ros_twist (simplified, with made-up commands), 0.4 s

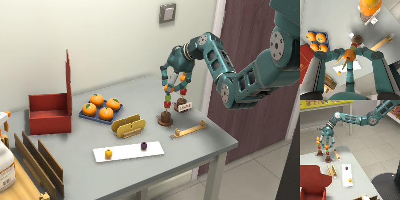R 664 -10 150, 17 21 -96, -91 -35 -23, 30, tips 0 -24 152, 20 11 152, -20 12 151. Camera -673 700 1047, 76 -36 -54, -39 -92 7

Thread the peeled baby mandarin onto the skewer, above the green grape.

twist: {linear: {x: -0.001, y: 0.000, z: -0.022}, angular: {x: 0.00, y: 0.00, z: 0.00}}
gripper: {position: 0.016}
thumb: {thumb_x: 0.000, thumb_y: 0.000, thumb_z: 0.000}
index: {index_x: 0.000, index_y: 0.000, index_z: 0.000}
middle: {middle_x: 0.000, middle_y: 0.000, middle_z: 0.000}
